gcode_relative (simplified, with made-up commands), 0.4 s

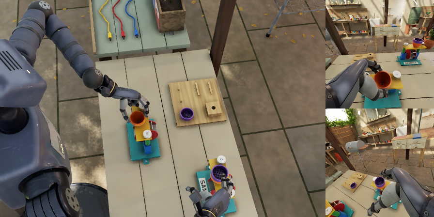R 500 -262 303, 7 76 -64, 100 -9 0, 96, tips 15 -12 123, 21 106 124, 4 106 125, -13 107 122, -28 104 102. L 411 107 198, 3 -57 -82, -100 1 -4, 51, tips 15 -14 124, 24 -80 125, 6 -79 125, -10 -43 56, -22 -42 51. Base. Camera 189 -553 1403, 23 46 -86, 91 -41 2

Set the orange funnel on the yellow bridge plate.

T2 G91 G1 X0.0 Y0.0 Z0.0 A0.0 B0.0 C0.0 S61.0
T2 M100 (thumb) -0.7 10.6 0.5
T2 M100 (index) 0.3 -8.6 0.2
T2 M100 (middle) 0.0 -8.1 0.6
T2 M100 (ring) 0.3 -0.1 1.2
